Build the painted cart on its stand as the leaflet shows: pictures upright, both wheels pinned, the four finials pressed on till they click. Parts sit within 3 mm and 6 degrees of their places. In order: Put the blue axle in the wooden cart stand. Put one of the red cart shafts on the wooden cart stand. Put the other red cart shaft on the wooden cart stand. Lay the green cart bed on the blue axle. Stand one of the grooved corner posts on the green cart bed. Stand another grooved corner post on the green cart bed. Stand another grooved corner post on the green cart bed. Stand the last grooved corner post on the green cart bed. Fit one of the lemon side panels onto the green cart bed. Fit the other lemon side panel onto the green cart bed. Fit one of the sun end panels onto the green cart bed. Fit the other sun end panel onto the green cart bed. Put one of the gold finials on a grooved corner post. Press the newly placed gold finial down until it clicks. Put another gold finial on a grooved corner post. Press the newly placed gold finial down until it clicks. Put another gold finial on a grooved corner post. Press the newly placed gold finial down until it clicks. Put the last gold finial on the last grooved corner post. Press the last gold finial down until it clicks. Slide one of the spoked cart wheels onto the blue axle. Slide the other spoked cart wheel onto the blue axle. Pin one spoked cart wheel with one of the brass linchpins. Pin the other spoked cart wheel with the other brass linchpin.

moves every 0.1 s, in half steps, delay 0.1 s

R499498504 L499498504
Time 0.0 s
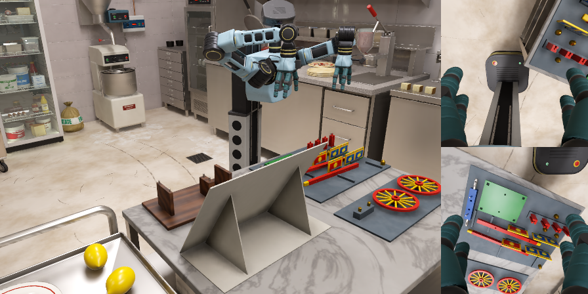C521 R563584613500600500551500586112t519434631i519566631m481566631r481434631e493542640 L635590666500600500450500414112t519566631i519434631m481434631r481566631e654555737

R499492504 L499494504
R499480504e501482498 L499480504e499482498
R499460502e501462498 L499460502e499462498
R499442502e501446498 L499442502e499446498
R499432504e502438499 L499434504e497438497
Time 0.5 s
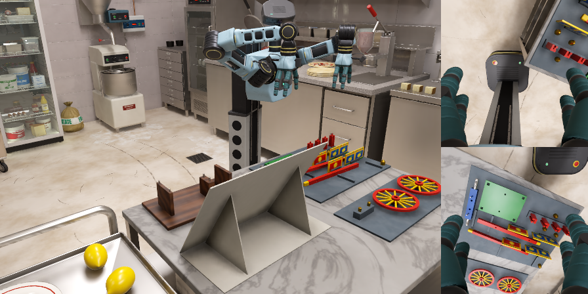C521 R563580613500600500551500586112t519434631i519566631m481566631r481434631e493538640 L635587666500600500450500414112t519566631i519434631m481434631r481566631e654550737

R499432504e502438499 L499434504e498438499
R499442504e500440500 L499442504e500442500
R499460504e499452498 L499460504e502454501
Le502474501
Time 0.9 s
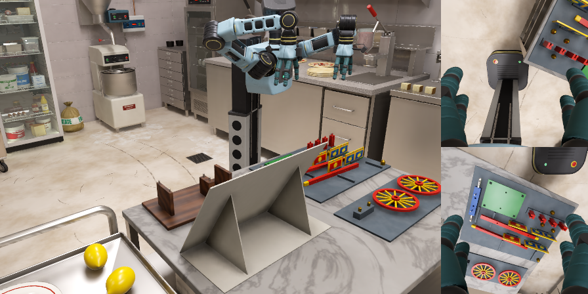C521 R563570613500600500551500586112t519434631i519566631m481566631r481434631e493529640 L635577666500600500450500414112t519566631i519434631m481434631r481566631e654541737

hold
hold
R499496502 L499496502
hold
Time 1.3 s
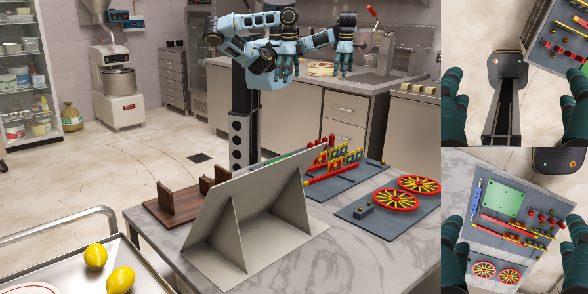C521 R563569613500600500551500586112t519434631i519566631m481566631r481434631e493528640 L635575666500600500450500414112t519566631i519434631m481434631r481566631e654540737

hold
hold
B500497498
B499490493
B498481486
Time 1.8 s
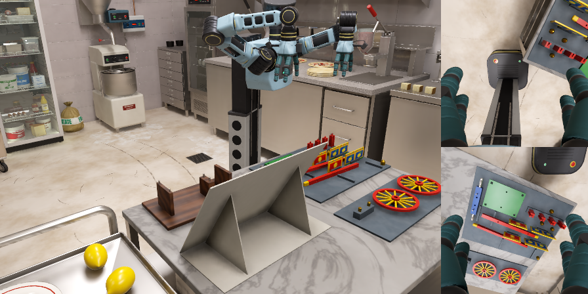C521 R562568612500600500551500586112t519434631i519566631m481566631r481434631e491527639 L634575664500600500449500414112t519566631i519434631m481434631r481566631e653540735

B497471478
B496462471
B494454466
B493449462
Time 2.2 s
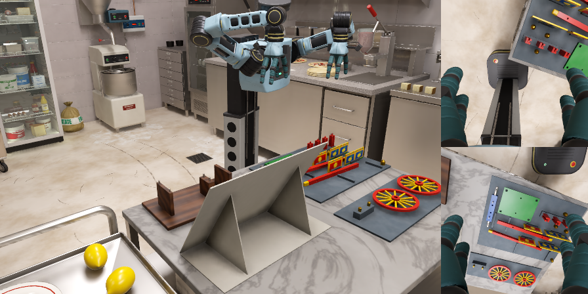C521 R543568600500600500558500581112t519434631i519566631m481566631r481434631e474528632 L619575646500600500442500418112t519566631i519434631m481434631r481566631e644539715

B493445459
B493442457
B492441456
B492443457
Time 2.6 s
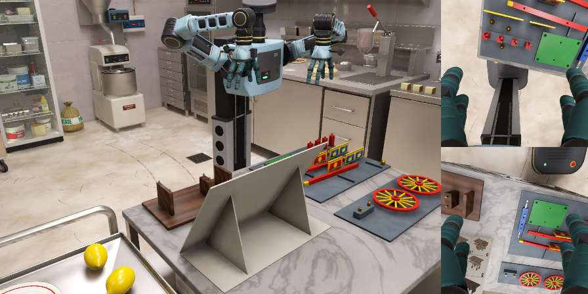C521 R511569583500600500568500574112t519434631i519566631m481566631r481434631e447528624 L592575619500600500433500426112t519566631i519434631m481434631r481566631e626539686

B493445459
B494450462
B494456467
B495463473
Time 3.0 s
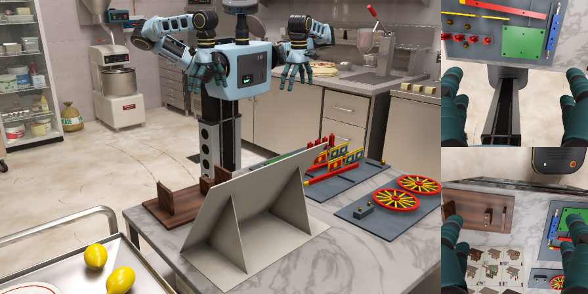C521 R480569572500600501576499565112t519434631i519566631m481566631r481434631e423527620 L565575599500600500425500434112t519566631i519434631m481434631r481566631e607540662

B497471479
B499481486
B499491493
B501495495
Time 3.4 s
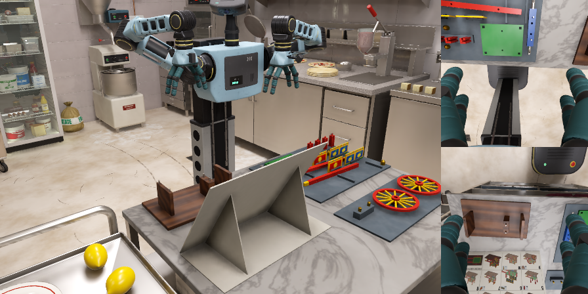C521 R468569568500600501578499562112t519434631i519566631m481566631r481434631e412527619 L554575591500600500422501438112t519566631i519434631m481434631r481566631e599540652

B503490491
B505480484
B507469477
B509461470
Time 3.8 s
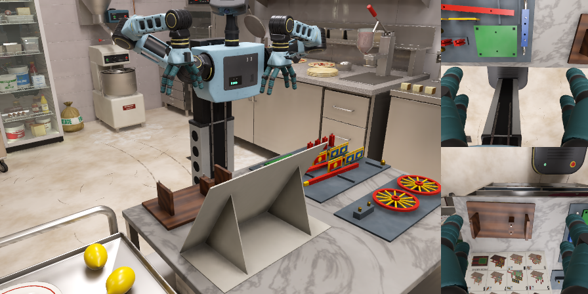C521 R460568565500600500581500559112t519434631i519566631m481566631r481434631e405527617 L547575585499600500419499441112t519566631i519434631m481434631r481566631e592540642

B510454464
B511448459
B512444456
B512442454
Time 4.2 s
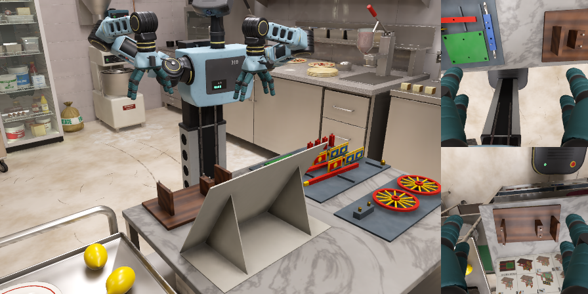C521 R431568554500600500587500549112t519434631i519566631m481566631r481434631e384528612 L520575563500600500413500451112t519566631i519434631m481434631r481566631e572539615

B512441453
B512442454
B511445457
B511449460
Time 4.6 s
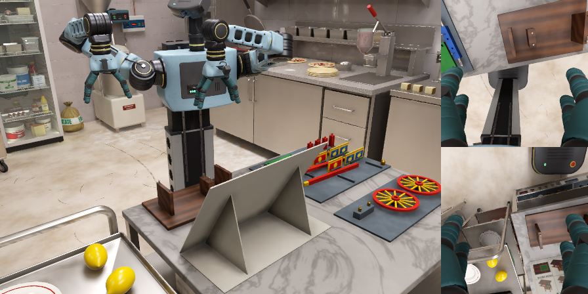C521 R398569546501600500593499537112t519434631i519566631m481566631r481434631e359528611 L487575543500600500407500463112t519566631i519434631m481434631r481566631e546539588

B510455464
B508462470
B506470477
B505480484
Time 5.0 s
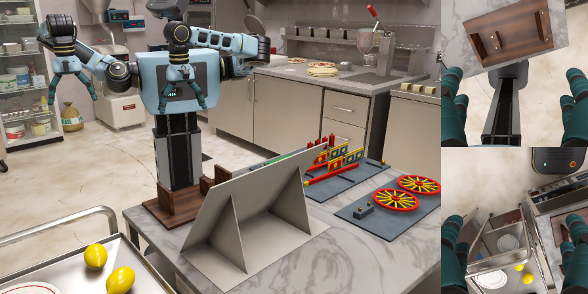C521 R375569543501600500596499528112t519434631i519566631m481566631r481434631e342527611 L463575532500600500404500472112t519566631i519434631m481434631r481566631e527540572

B503490492
hold
hold
hold
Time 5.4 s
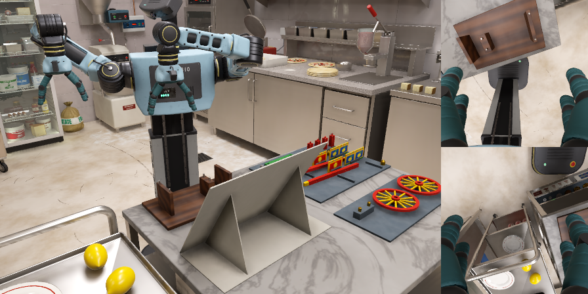C521 R372568543500600500596500527112t519434631i519566631m481566631r481434631e340527611 L461575531500600500404500473112t519566631i519434631m481434631r481566631e524540569

hold
hold
hold
hold
